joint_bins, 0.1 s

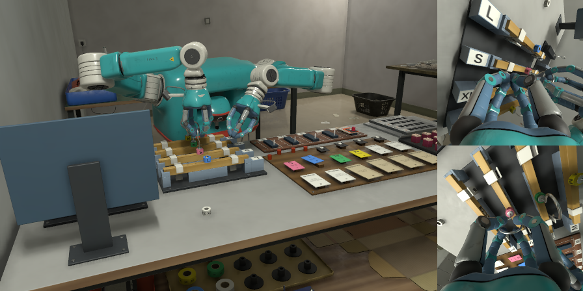R joints 104 70 -74 103 110 -96 -39, 463 -256 944, -1 0 -100, -10 100 0, 17, tips 0 -15 123, 16 0 123, 0 15 123, -16 0 123. L joints 94 26 -63 95 -102 56 62, 466 -140 916, 20 -68 -71, 82 -27 50, 1, tips 0 7 124, 7 0 122, 0 -7 122, -8 0 123. Torso joints 284. Base. Camera 1358 -677 1241, -83 45 -33, 49 87 -4

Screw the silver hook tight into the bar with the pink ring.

129 128 127 128 128 128 140 9 128 133 126 122 128 126 128 122 126 134 128 126 128 128 128 128 128 128 128 0 128 128 128 128 128 128 128 128 128 128 128 128 128 128 128 128
